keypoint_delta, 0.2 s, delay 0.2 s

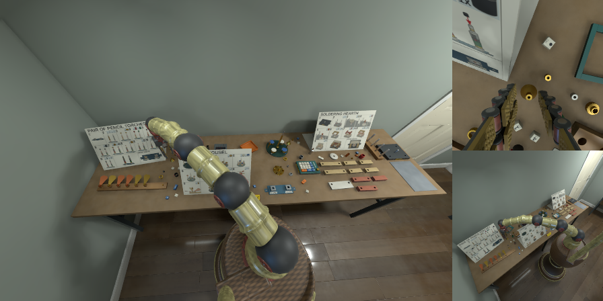R -405 861 638, 1 100 0, 80 0 60, 33. Base. Camera 937, 0 79 61, 100 -1 0

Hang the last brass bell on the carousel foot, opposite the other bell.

R509524491504500502497500497 B500500500
